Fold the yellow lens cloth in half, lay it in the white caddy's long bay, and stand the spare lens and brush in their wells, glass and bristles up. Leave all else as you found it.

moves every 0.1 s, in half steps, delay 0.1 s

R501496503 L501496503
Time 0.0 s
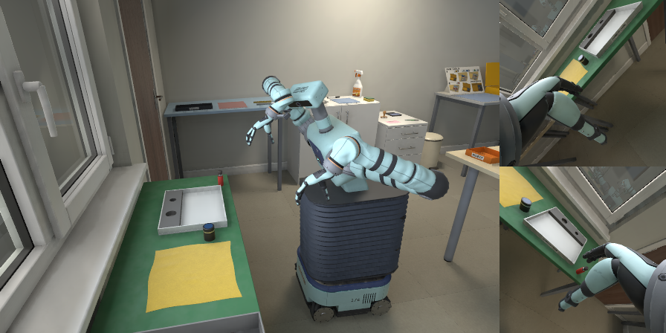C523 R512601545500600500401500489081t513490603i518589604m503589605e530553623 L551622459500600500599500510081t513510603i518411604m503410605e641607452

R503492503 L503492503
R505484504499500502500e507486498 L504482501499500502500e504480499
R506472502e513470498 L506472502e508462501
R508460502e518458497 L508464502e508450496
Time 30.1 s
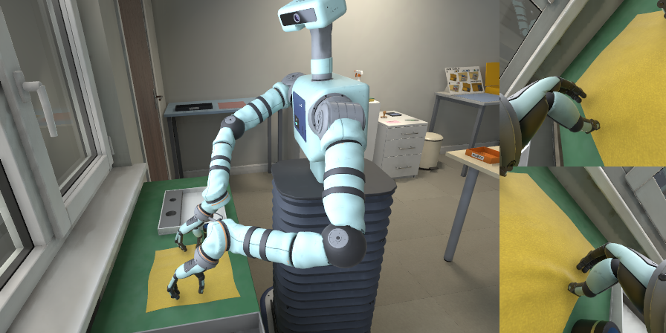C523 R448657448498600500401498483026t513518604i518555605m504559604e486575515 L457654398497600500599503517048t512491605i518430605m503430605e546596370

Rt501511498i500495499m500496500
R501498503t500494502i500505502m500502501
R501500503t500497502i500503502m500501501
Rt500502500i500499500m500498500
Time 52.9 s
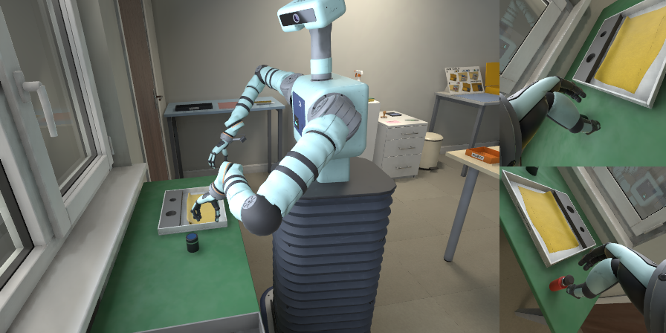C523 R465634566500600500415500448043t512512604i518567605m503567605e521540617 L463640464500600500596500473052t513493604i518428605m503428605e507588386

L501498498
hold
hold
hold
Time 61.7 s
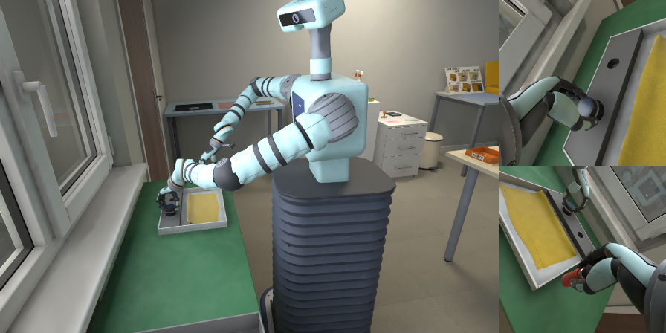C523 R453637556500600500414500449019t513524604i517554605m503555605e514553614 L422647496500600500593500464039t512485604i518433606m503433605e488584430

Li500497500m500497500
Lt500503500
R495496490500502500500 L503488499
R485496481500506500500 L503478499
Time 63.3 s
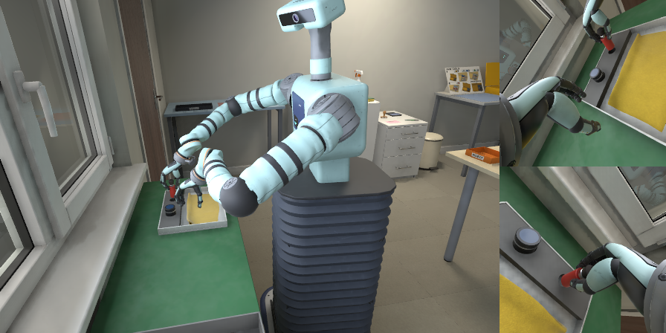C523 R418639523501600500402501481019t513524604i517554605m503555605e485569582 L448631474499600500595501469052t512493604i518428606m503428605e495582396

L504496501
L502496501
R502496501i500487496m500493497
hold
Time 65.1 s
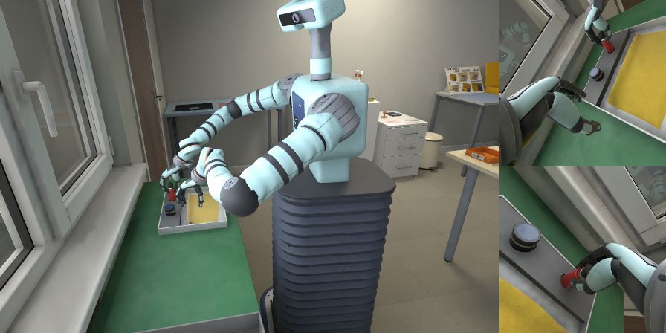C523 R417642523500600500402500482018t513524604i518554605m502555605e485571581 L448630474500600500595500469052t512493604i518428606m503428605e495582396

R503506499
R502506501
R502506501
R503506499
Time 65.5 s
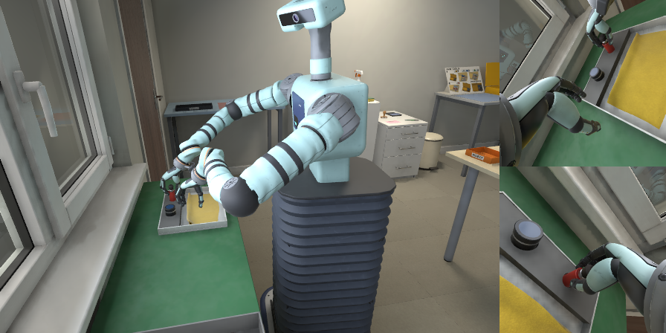C523 R417644523500600500402500482018t513524604i518554605m502555605e485573580 L448630474500600500595500469052t512493604i518428606m503428605e495582396

R504506499
R504506501
R502506501t502517495i499489496m501494497
R503504499t501508498i499495499m501497499
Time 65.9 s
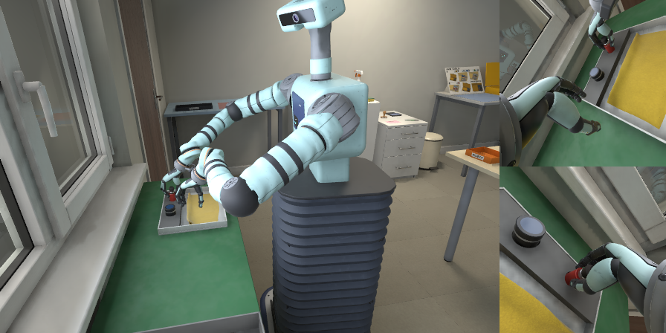C523 R418647523500600500402500482018t513524604i518554605m502555605e486574580 L448630474500600500595500469052t512493604i518428606m503428605e495582396

R503500499t500499500i500501500m500501500
hold
Rt500499500i500502500m499502500
Rt500498500i500502500m500502500
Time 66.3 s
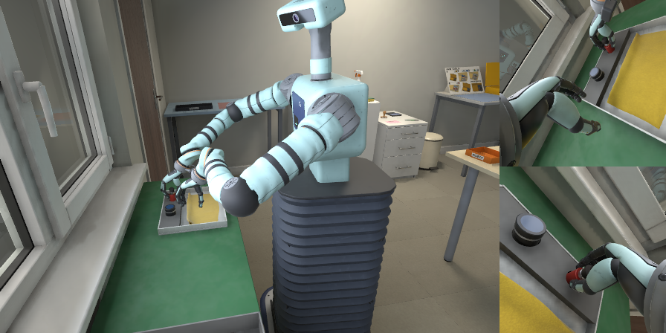C523 R418647523500600500402500482022t513522604i518556606m503556605e486575579 L449630474500600500595500469052t512493604i518428606m503428605e495582396

Rt500496500i500504500m500504500
Rt500492500i500508500m500507500
Rt500494500m501506500
hold
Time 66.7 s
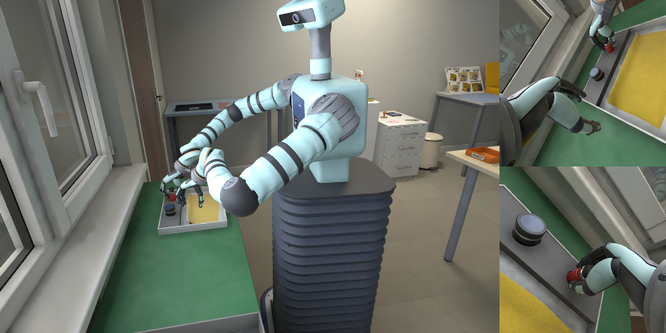C523 R418648523500600500402500482029t513518604i518560606m502560605e486575579 L448630474500600500595500469052t512493604i518428606m503428605e495582396

Rm501502500
R502494501
R502480501
R503464499t500498500i499502500m500502500
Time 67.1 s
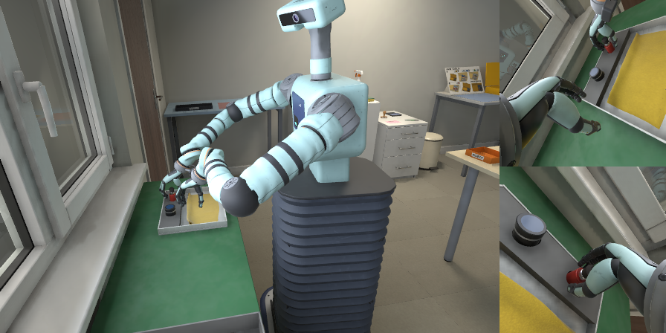C523 R418647523500600500402500482037t512514604i518564606m503564605e486574580 L448630474500600500595500469052t512493604i518428606m503428605e495582396

R508448501
R516440503t500497500i500503500m500503500
R522450503t500497500i500503500m500503500
R524466503t500497500
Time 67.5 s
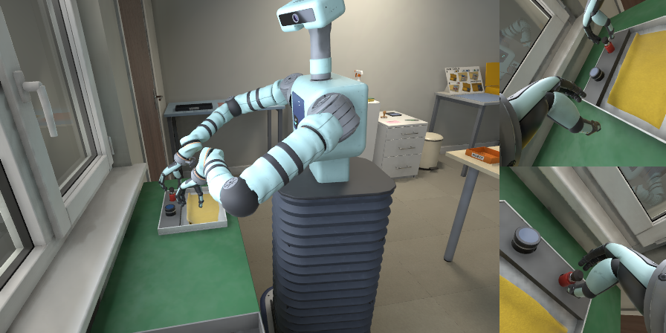C523 R419637523500600500402500482041t512513604i517566606m503566605e485568583 L448630474500600500595500469052t512493604i518428606m503428605e495582396

R524476503t500496500i500504500m500504500
R526482504i500502500m500502500
R526484504t500495500i500505500m500505500
R527484502t501497500i500502500m500502500
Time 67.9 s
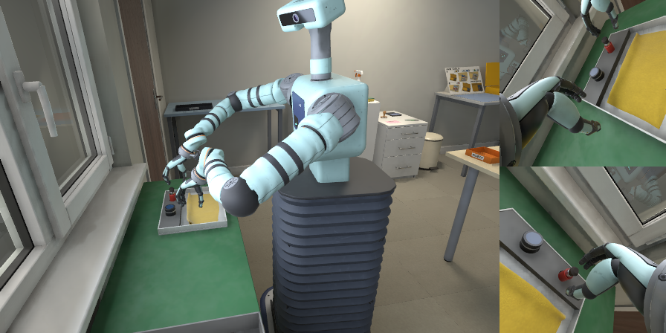C523 R424632524499600500402500482048t512509604i518570606m503570605e487564587 L449630474500600500595500469052t512493604i518428606m503428605e495582396

R527484502t501494500i500506500m500506500
R527484502t500497500i500502500m500503500
R526484504t500494500i500506500m500506500
R524484503t500497500i500503500m500503500
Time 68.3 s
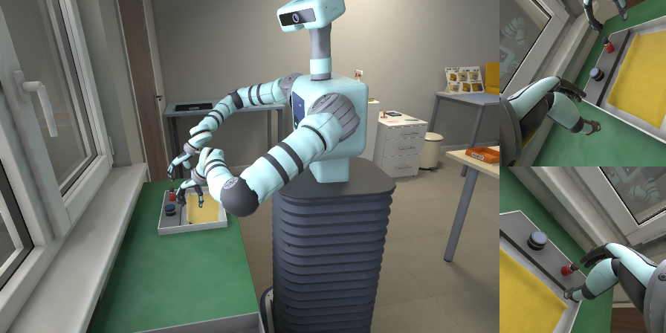C523 R430629525500600500402500482058t513504604i518575606m503575605e489562591 L449630474500600500595500469052t512493604i518428606m503428605e495582396

R524484503t500495500i500505500m500505500
R520488502
R513492500t500497500
hold
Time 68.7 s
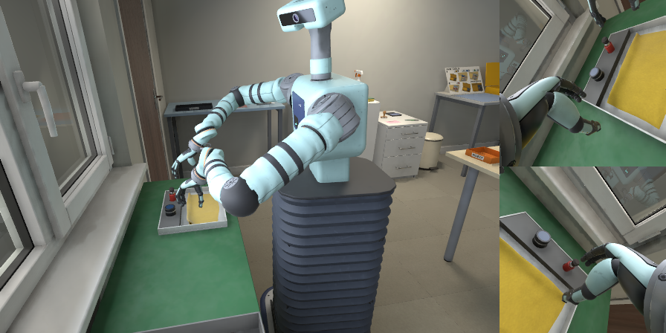C523 R434626525500600500402500482068t513499604i518579606m503579605e490560594 L449630474500600500595500469052t512493604i518428606m503428605e495582396

hold
hold
hold
hold
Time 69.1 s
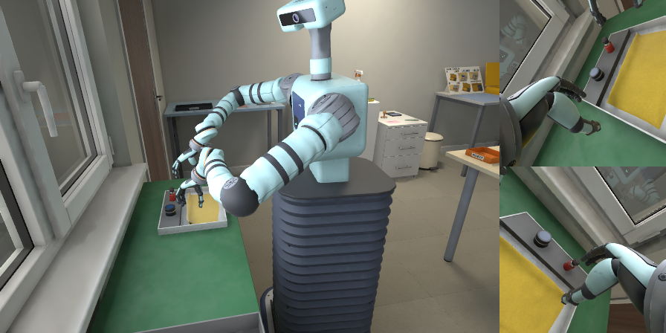C523 R435626525500600500402500482070t513498604i518580606m503580605e490560594 L448630474500600500595500469052t512493604i518428606m503428605e495582396

hold
hold
hold
hold
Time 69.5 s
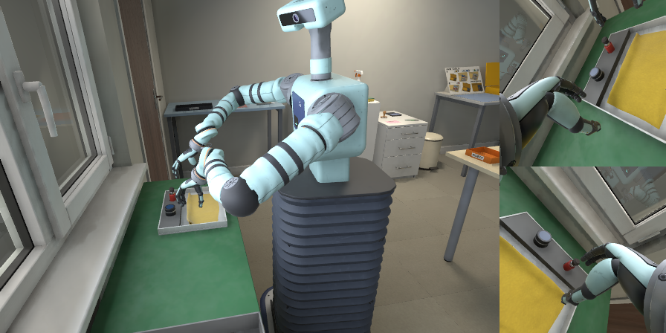C523 R435626525500600500402500482070t513498604i518580606m503580605e490560594 L449630474500600500595500469052t512493604i518428606m503428605e495582396

done
